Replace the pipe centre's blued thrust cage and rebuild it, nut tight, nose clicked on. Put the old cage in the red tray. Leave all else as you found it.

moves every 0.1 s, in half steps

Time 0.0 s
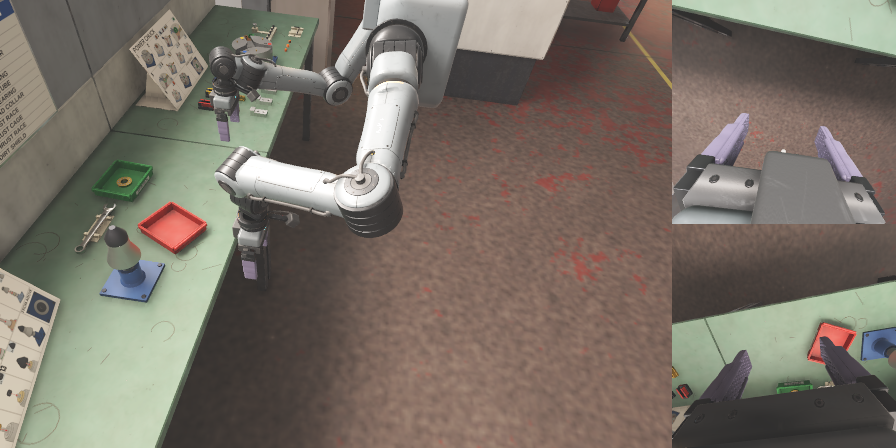C546 R433706540500600500488500401094e512681574 L468717422500600500512500599094e522623381

hold
B500500502
B500499506
B500499512
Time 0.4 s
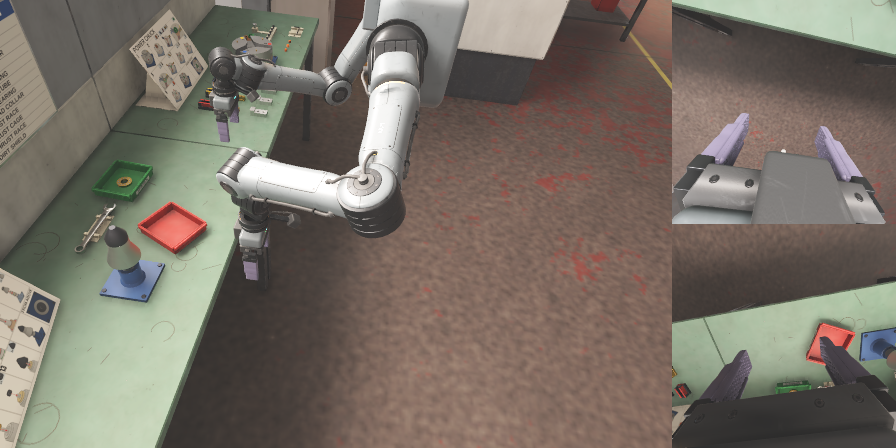C546 R433706539500600500489500401094e512681573 L469716421500600500511500599094e524623381

B500498518
B500497524
B500496530
B500496536
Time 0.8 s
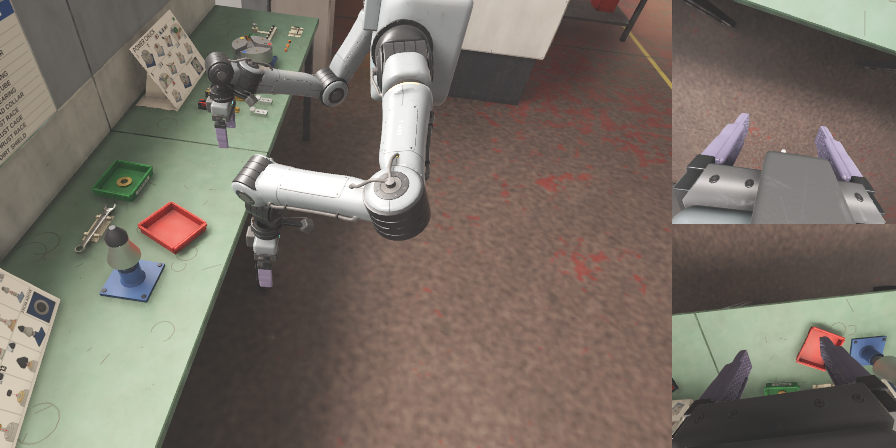C546 R433706532500600500496500400094e508681571 L476717417500600500504500600094e534623380

B500496542
B500495547
B500494551
B500494556
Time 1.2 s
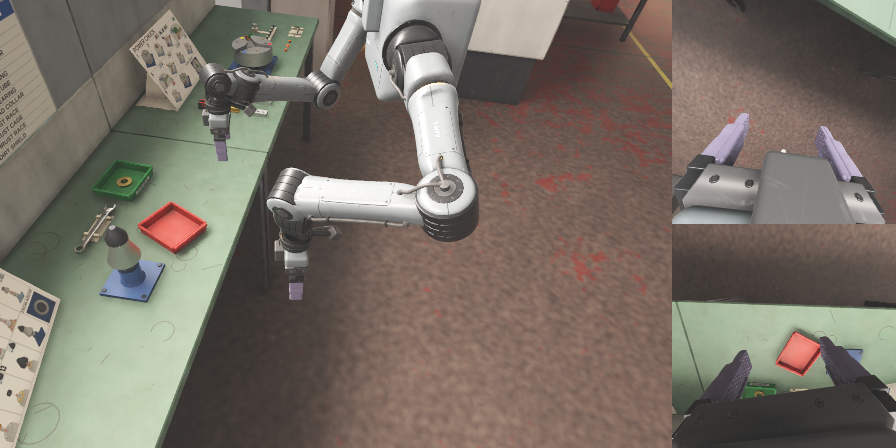C546 R433706514500600500512500401094e502681567 L495717408500600500488500599094e555623381

B500493561
B500493565
B500492568
B500492571
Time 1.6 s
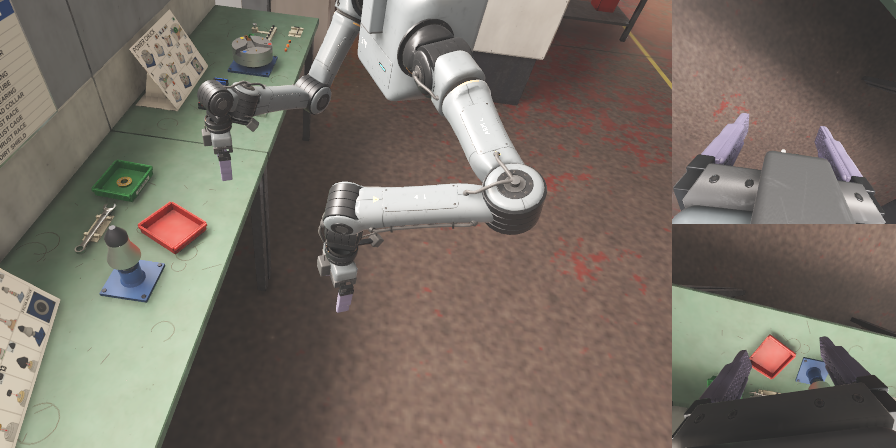C546 R438706493500600500532500405094e495681558 L519716401500600500468500595094e583623387

B501492575
B501491578
B500491579
B500491581
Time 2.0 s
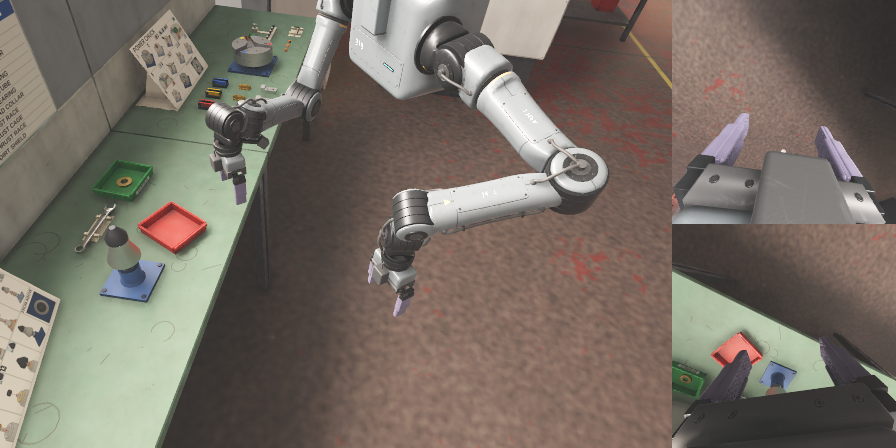C546 R448706470500600500553500415094e489681547 L550717400500600500447500585094e614623401

B500491583
B500491584
B501491584
B501490584
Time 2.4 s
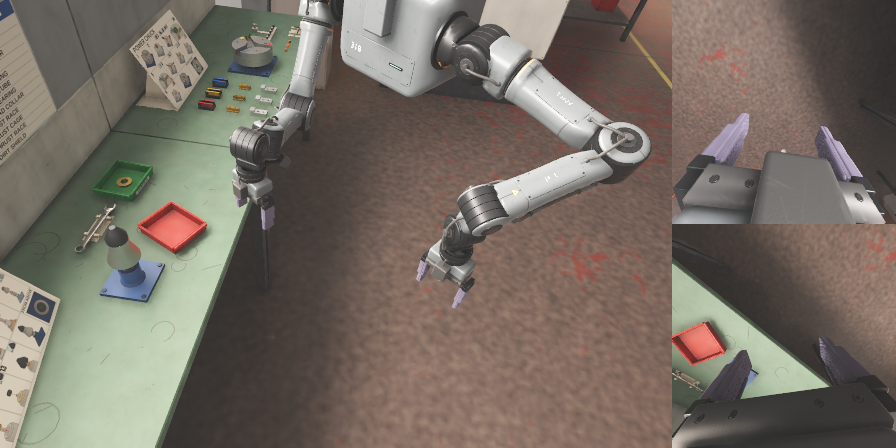C546 R466706448500600500573500432094e485681533 L582717407500600500427500568094e644623424

B500490584
B500491583
B500491581
B501491579
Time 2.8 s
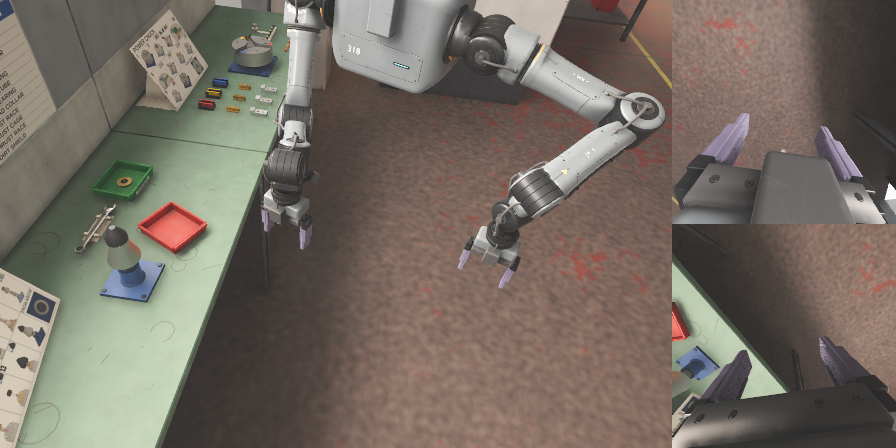C546 R485706434500600500587500450094e485681519 L607716419500600500413500550094e666623454

B501491577
B500492575
B500492572
B500493568
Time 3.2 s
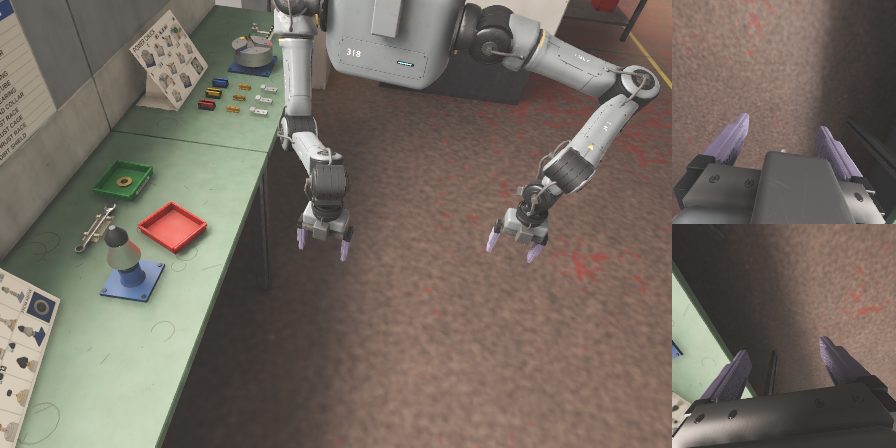C546 R510706423500600500597500474094e488681507 L632717440500600500403500526094e679623485

B500493564
B500493561
B500494556
B500494551
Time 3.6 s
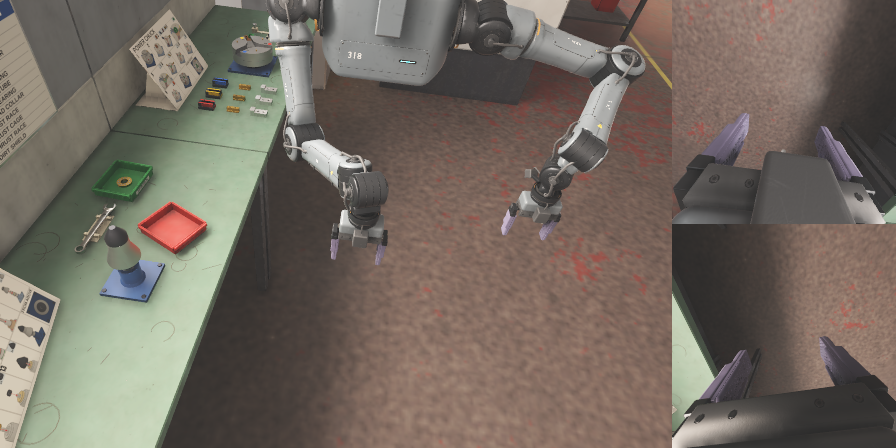C546 R530706419500600500600500492094e492681497 L646717458500600500400500508094e685623512

B500495546
B500495541
B500496536
B500497530
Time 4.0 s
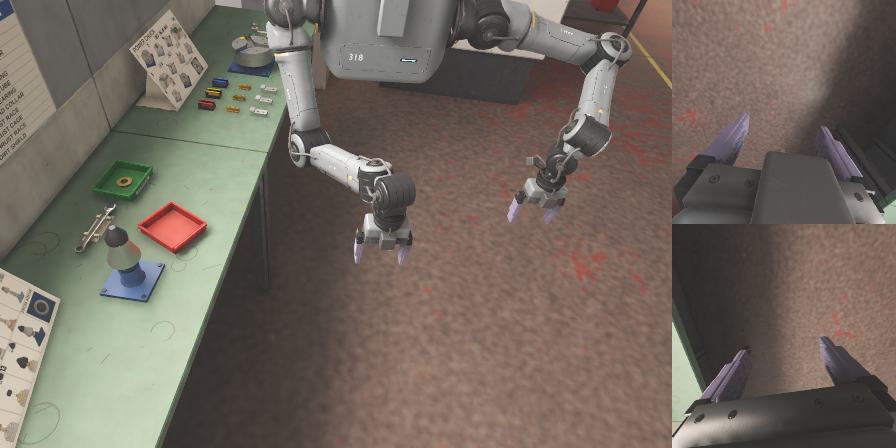C546 R541706419500600500600500503094e496681492 L653717470500600500400500497094e685623531

B500497524
B500498518
B500499512
B500499506
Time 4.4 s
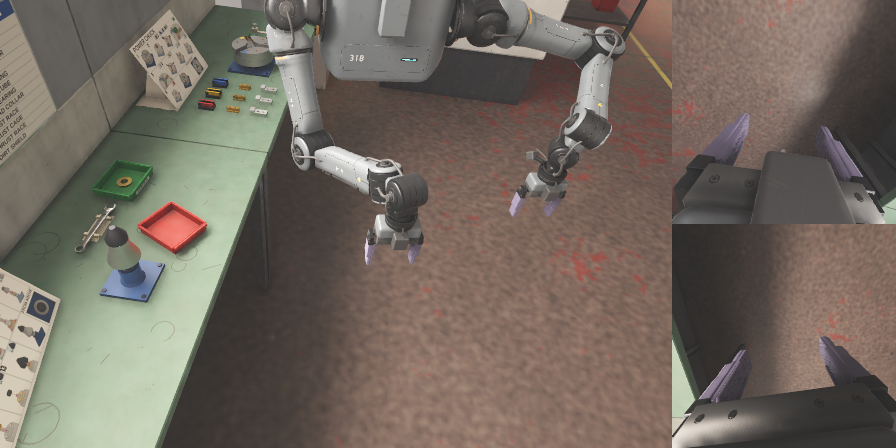C546 R548706419500600500600500509094e499681489 L656716478500600500400500491094e685623539

hold
hold
hold
hold
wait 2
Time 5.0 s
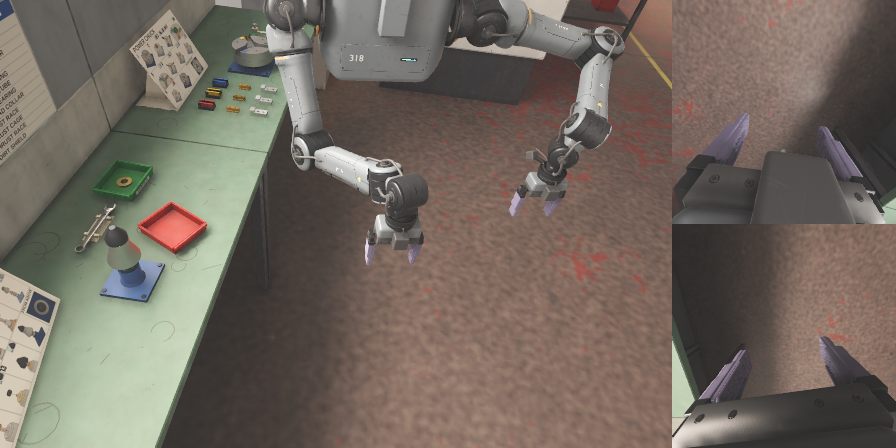C546 R548706419500600500600500509094e498681489 L656717478500600500400500491094e684623540

R497502498498502499500
R491504492497506498500
R485506487493510495500
R481508482489512495500
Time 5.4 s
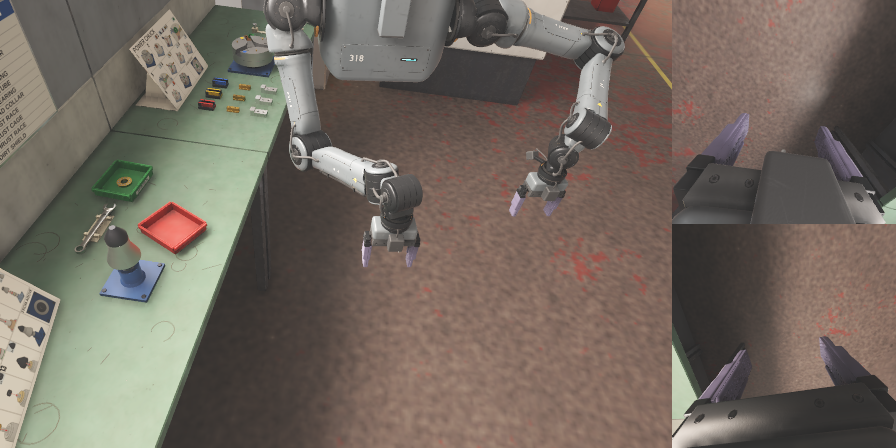C546 R545707417502600496600498504094e497682490 L656716478500600500400500491094e684623540

R474510477487514494500
R468510473484518491500
R460508470480522491500
R450506466478526490500
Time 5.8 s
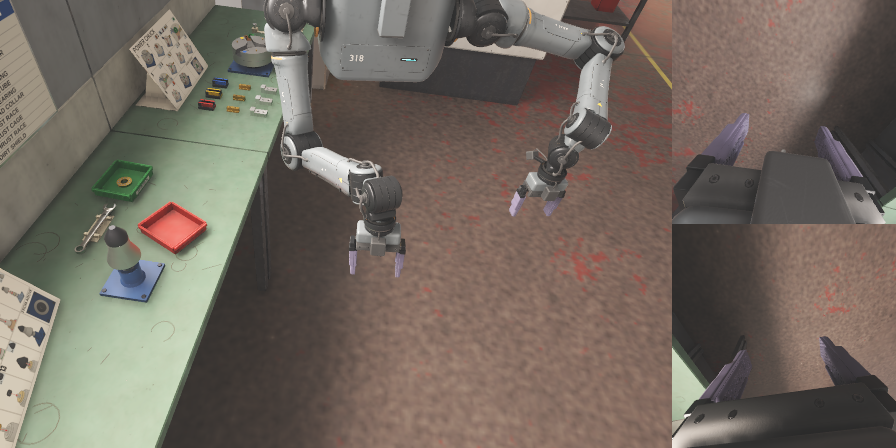C546 R538709411507598482599491489094e491685493 L656717478500600500400500491094e684623540

R441502462474528489500
R432496458469530489500
R423490457467534487500
R413478457463534487500
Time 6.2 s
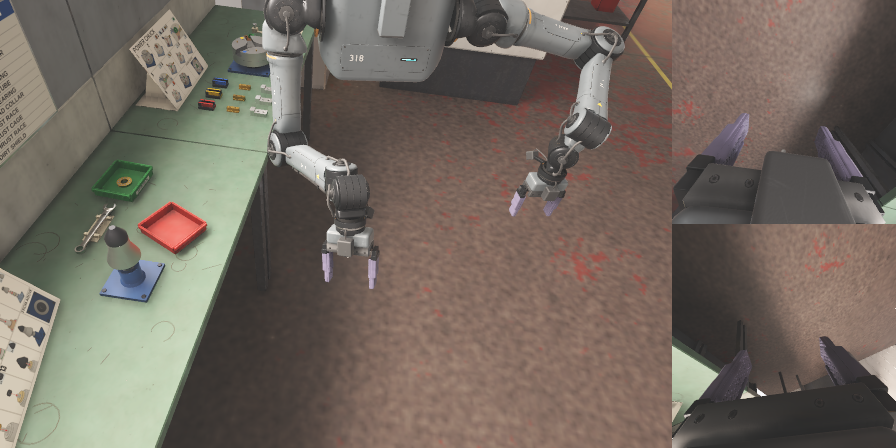C546 R524708403509592461594479472094e481688499 L656717478500600500400500491094e684623540

R401466457457534488500
R391448457455536488500e433508541
R381426457449536489500e430504539
R366398459442536489500e435500538
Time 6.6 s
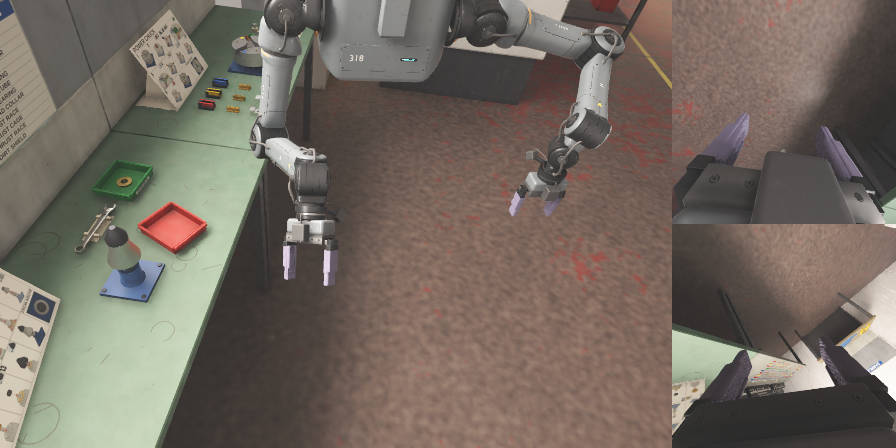C546 R497694392500568427579455459094e468690508 L656717478500600500400500491094e684623540

R342362462434538494500e441496533
R306318464428542502500e455494516
R281302481433548512500e482494490
R271320505449556518500e514496466
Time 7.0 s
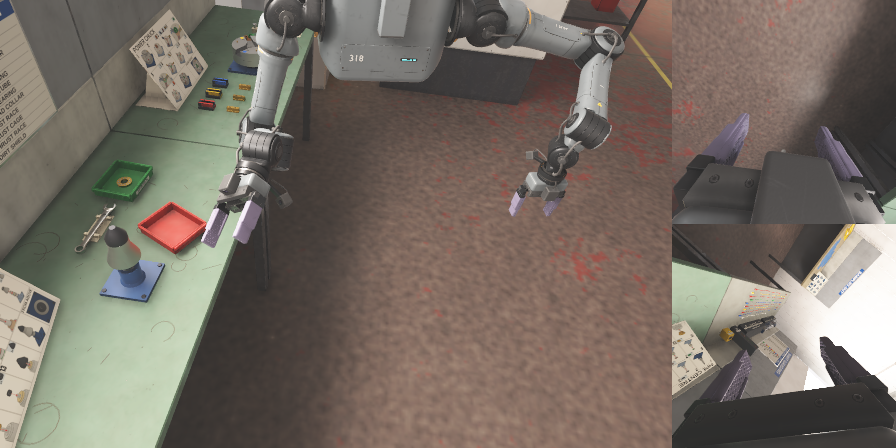C546 R453655387471525408568438461094e459689512 L656717478500600500400500491094e684623540

R273358534469560517500e539496447
R282400559483562510500e556492432
R292434581492564502500e564484420
R311460591492566490500e562472406
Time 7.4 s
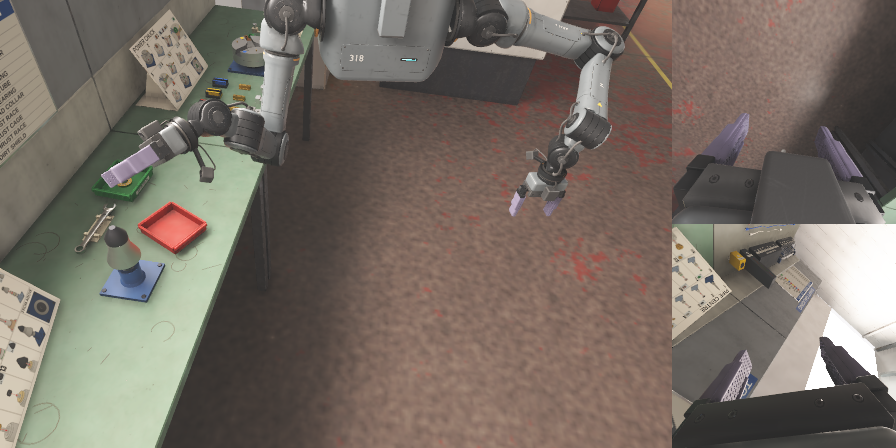C546 R406634402431512429548435442094e469688498 L656716478500600500400500491094e684623540

R345472588486562478500e551460401
R379474574476556471500e537450400
R403466560464550471500e522440401
R421458548455546469500e512434404
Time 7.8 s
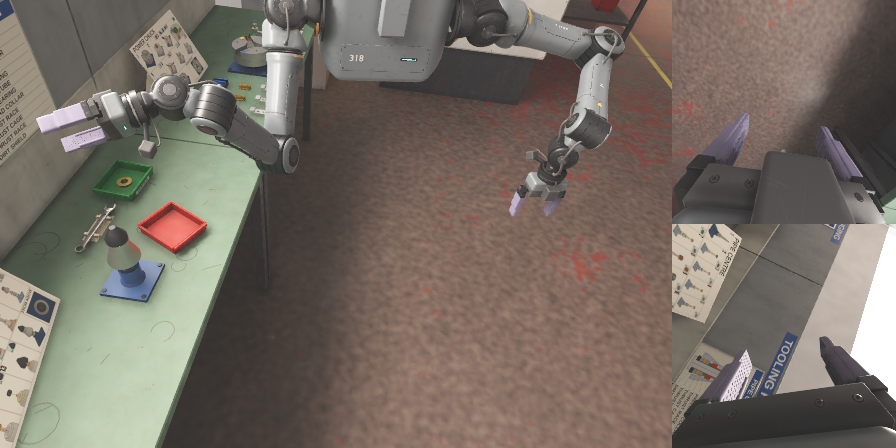C546 R382628416412516455514419444094e476678478 L656717478500600500400500491094e684623540

R432452543450544471500e504424409
R440452541446544473500e500418415
R447458541444544472500e498412421
R456464540444542472500e495406429
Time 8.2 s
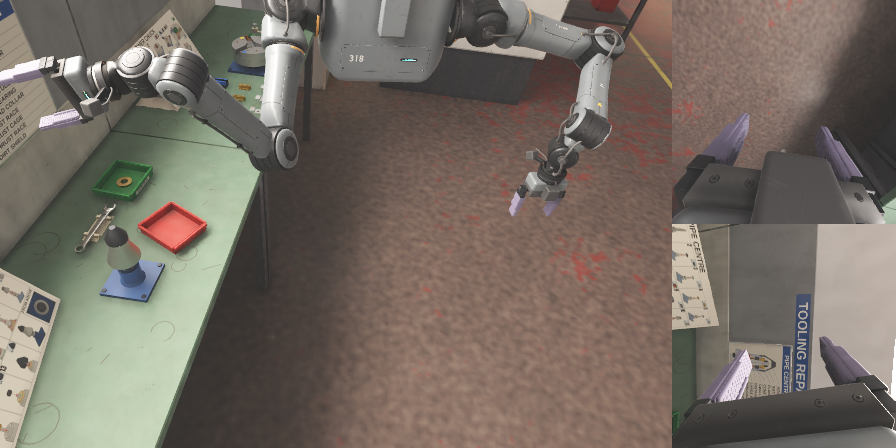C546 R367617428405524482478403488094e476660459 L656717478500600500400500491094e684623540

R463470540447540471500e496404439
R470478540450538471500e494402445
R477484537452538472500e496402453
R485490533454538471500e493398461
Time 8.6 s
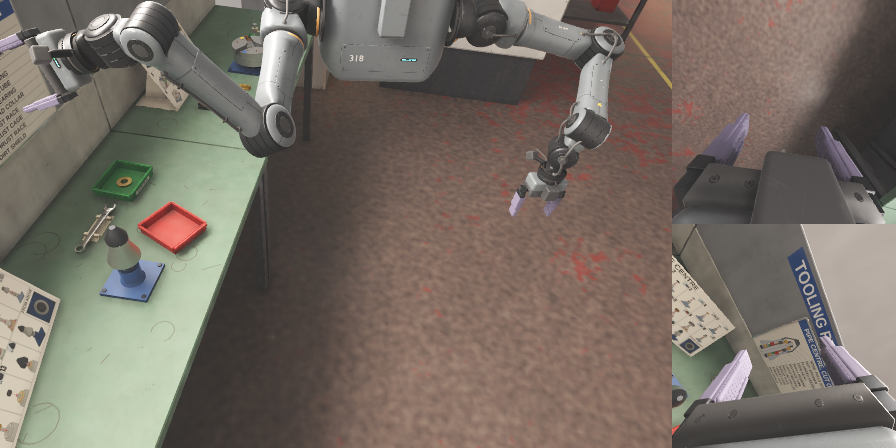C546 R361613437409541497461414534094e474639447 L656717478500600500400500491094e684623540

R490492529457536471500e490396469
R494496527462534471500e491402477
R497500529466532472500e487400484
R499508530473528469500e484404491
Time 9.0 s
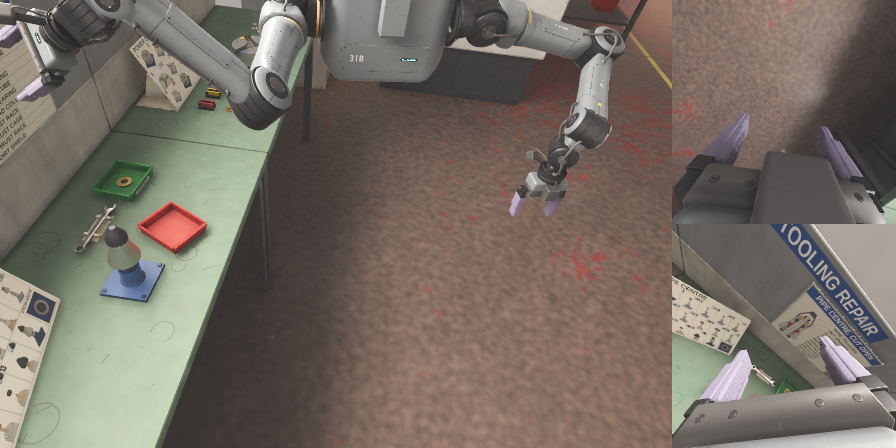C546 R359612443420560505457438566094e472617442 L656717478500600500400500491094e684623540

R497516532481524468500e479406498
R495530535489518466500e473414504
R493544539496510463500e466416511
R496556538502502462500e463420516
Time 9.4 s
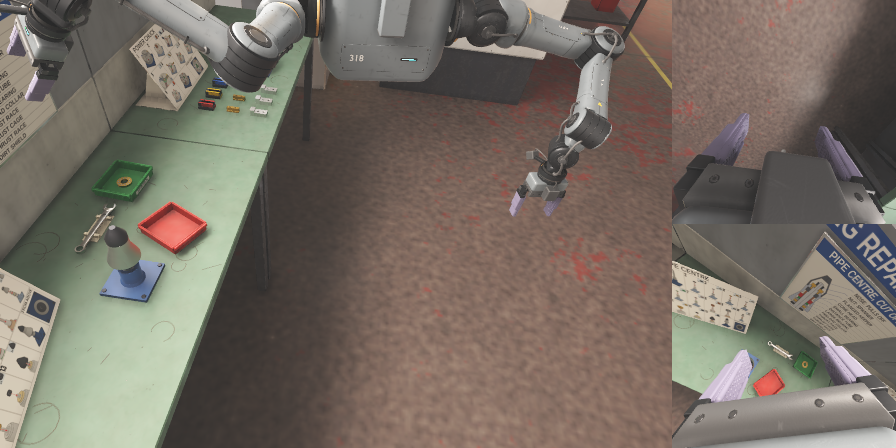C546 R358620451440580508451455575094e466597443 L656717477500600500400500491094e684623540

R500568536505494460500e458434519
R505572528508488460500e454442522
R511572520509482462500e455452523
R517566511507478466500e463456523
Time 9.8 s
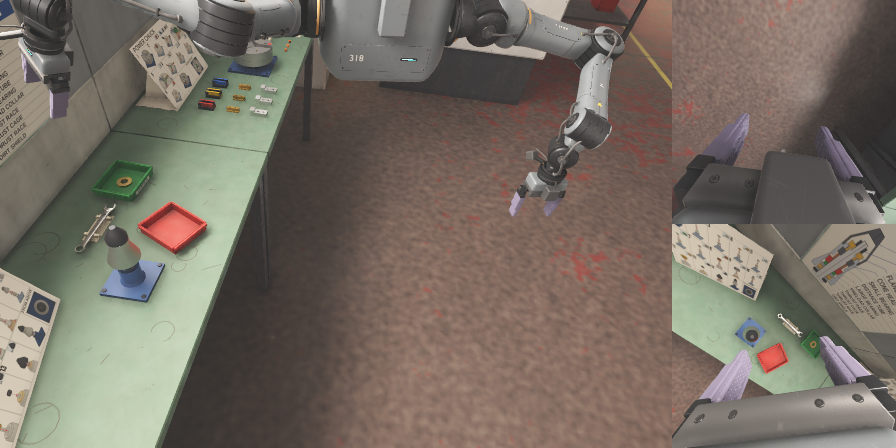C546 R360636457465593509432468566094e457585447 L656717478500600500400500491094e684623540

R519560504503478468500e464460524
R521552497500478471500e467466523
R525546493498478474500e471472521
R524538490499480477500e474476521
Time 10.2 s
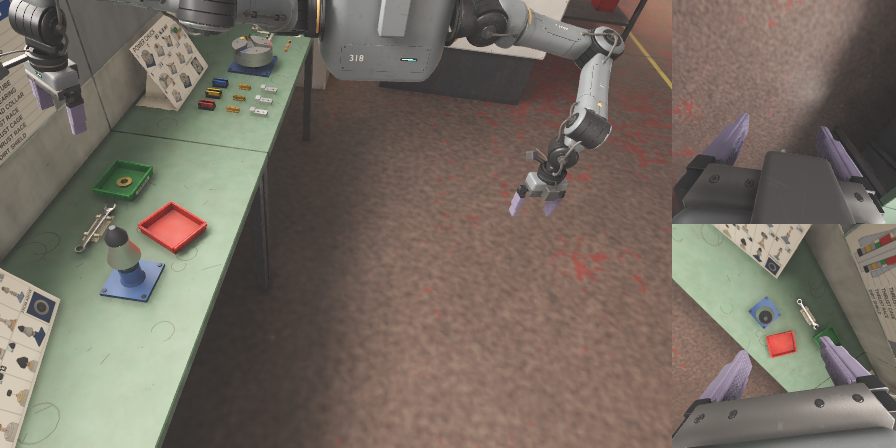C546 R365647456484599505416484553094e450577452 L656716478500600500400500491094e684623540

R522532489499480480500e476478520
R521526488497482483500e481482516
R521520488496486485500e484486513
R518516488496488488500e488488511
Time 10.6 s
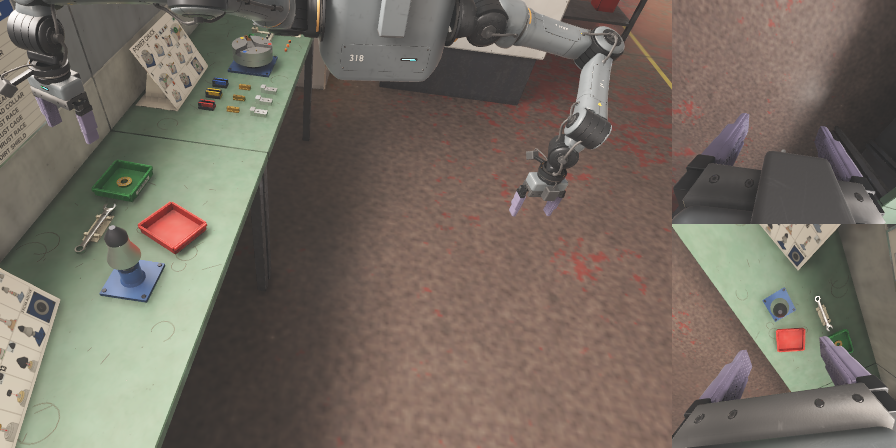C546 R369653453496600501409496542094e445573456 L656716478500600500400500491094e684623540

R513512492498490492500e490490510
R508506496499494494500
R505502496498496496500
hold
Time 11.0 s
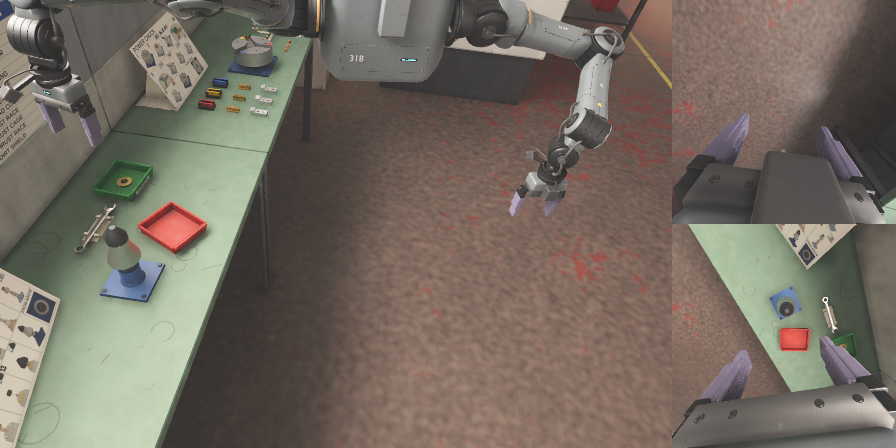C546 R371654452500600500407500537094e443572458 L656717478500600500400500491094e684623540

hold
R500502500
R500506500 L500506500
R500514500e501512498 L500514500e500514500
R500522500e503524499 L500524500e500522500
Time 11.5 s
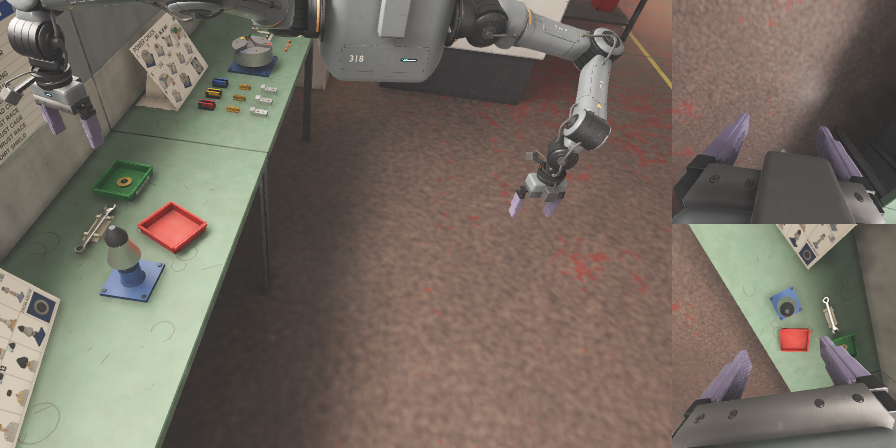C546 R371656452500600500407500537094e443573457 L656718478500600500400500491094e684625540

R500532500e502534501 L500532500e500532500
R500540500e502540501 L500538500e500540500
R500548500e501546498 L500548500e500548500
R500552500e499548497 L500552500e497552501
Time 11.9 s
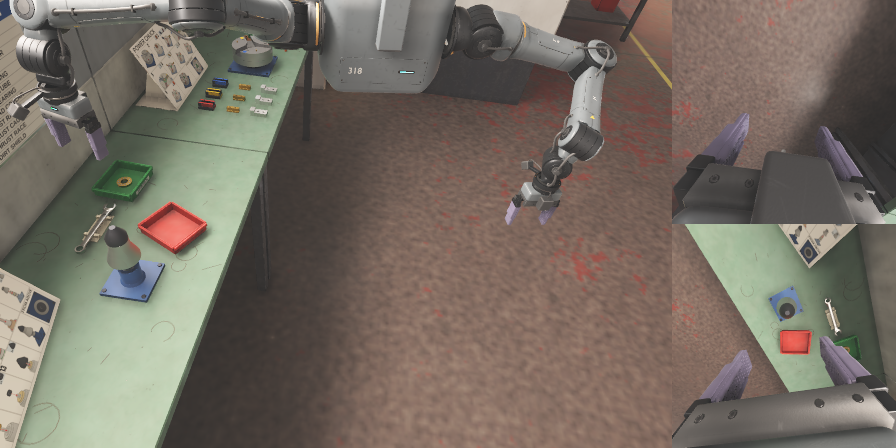C546 R371665452500600500407500537094e443582457 L656727478500600500400500491094e684633540

R500546500e501544498 L500546500e499546502
R500544500e501542498 L500542500e500542500
R500540500e502538501 L500540500e500540500
R500538500e502538501 L500540500e500540500
